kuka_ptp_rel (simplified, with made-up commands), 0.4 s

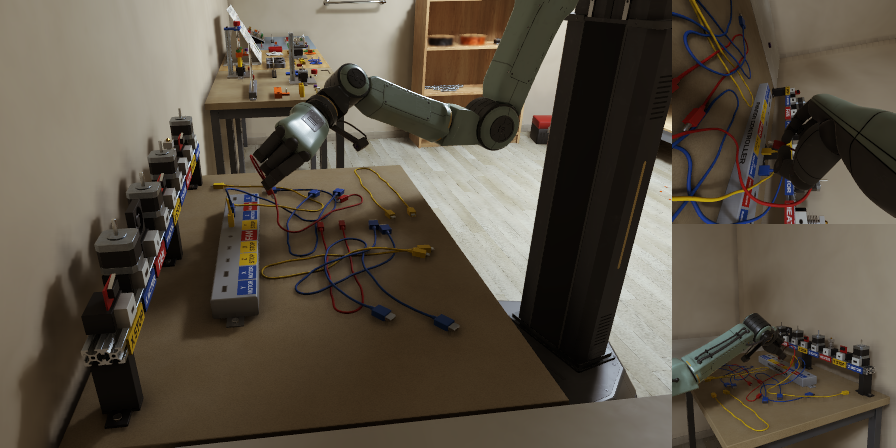R joints 6 14 100 38 -57 -86, 743 39 94, 72 -13 -68, 40 88 26, 0, tips 22 44 128, 25 69 131, 8 54 76, -13 52 68. Torso joints 599. Base. Camera 979 885 434, -37 -82 -43, -91 41 -1

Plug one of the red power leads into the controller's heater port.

PTP_REL {A1 6.12, A2 0.76, A3 -7.22, A4 15.78, A5 4.05, A6 -33.68}
